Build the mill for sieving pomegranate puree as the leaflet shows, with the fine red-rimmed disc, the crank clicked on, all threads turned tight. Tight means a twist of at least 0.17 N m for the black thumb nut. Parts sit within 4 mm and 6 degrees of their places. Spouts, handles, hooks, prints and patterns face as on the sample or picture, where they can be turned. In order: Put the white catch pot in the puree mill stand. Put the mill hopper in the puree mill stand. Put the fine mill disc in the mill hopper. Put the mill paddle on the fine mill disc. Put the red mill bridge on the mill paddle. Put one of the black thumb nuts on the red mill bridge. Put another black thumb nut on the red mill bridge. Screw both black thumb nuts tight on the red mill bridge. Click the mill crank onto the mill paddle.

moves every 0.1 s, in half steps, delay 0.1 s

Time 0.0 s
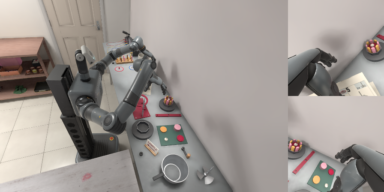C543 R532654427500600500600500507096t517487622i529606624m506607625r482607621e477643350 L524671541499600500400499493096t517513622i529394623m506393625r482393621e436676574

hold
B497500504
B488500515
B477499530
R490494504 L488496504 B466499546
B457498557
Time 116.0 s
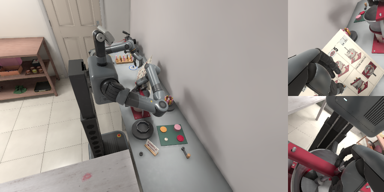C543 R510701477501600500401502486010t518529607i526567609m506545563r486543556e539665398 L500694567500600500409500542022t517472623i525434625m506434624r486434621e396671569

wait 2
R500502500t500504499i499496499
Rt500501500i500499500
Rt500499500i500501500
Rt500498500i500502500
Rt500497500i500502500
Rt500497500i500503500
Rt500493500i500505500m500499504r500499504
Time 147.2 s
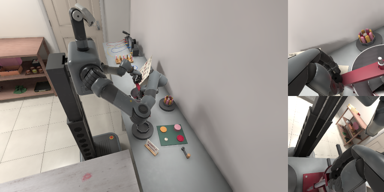C543 R517695451501600500406501535019t517527623i525562625m506563625r487556621e508641365 L501696502500600500418500443022t517472623i525434625m506434625r486437621e413684534

R504502501t500502500i500499500m500498500 Lt502480493
R507504500t500500499i500499500m500499500 L502500501502502501500t502479493i499511497m500508497r500502500
R507504500500502500500i500499500m500499500 Li499512497
L503498502500506500500t502481494
R506504499500502500500t500501500 L502498501500524500500t502482494i499511497
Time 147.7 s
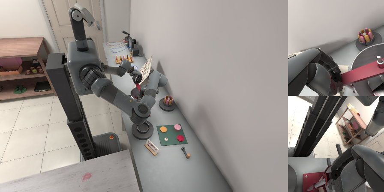C543 R518695451500600500406500535021t517526623i525563625m506565625r487556621e508641365 L501696502500600501417500444018t517469623i525435624m506434624r486439621e413684534

R504504501500506500500m500498499 L502500501500546500500i499510497m500507498
R504504501498524499500 L502500501499572502500
R504504501498546499500 L502500501499592502500t502481494
R504504498500572500500t499501500i500497499 L502500501499602502500t502482494
R504504498500594500500m500497499 L502500501500604500500t501484495i499509497
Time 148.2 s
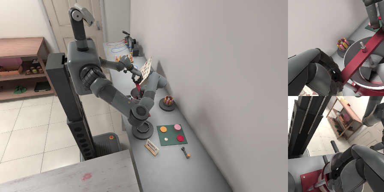C543 R518695451501600499418501557021t517526623i525563625m506564625r487556621e506641362 L501696502499600500400499502018t517469623i525435624m506434625r486439621e406677546

R505504496500604500500i500497499 L502500501500604500500t501485496i499508498
R505504496501604498500 L502500501500602503500
R504506495501602498500t500502500i500496499e445490446 L502500501500600503500t502486496
R502506497502600501500m500496499e443524462 L502502501499600502500t502488496i499507498m500506498e559460522
R501506496502602501500i500495499 L502502501499602502500t502489497
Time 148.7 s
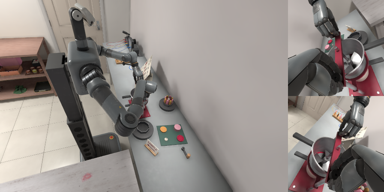C543 R517695451500600499498501600021t517527623i525563625m506565625r487556621e493637345 L501695502500600501445499583019t516469623i525435624m506434625r486439621e411658563

R501506496501604498500e448578496 L502500501500602503500t501490497i500506498
R500506497498604499500 L502500501500604503500t501488497i499507498
R500506497500604500500i500494499m500495499 L502500501500604503500t501487496
R500506497500604500500 L502500501500604503500t501486496i499508498m500507498
R498506496498606499500 L503500500502602501500t501489497i500507498m500506498e589478469
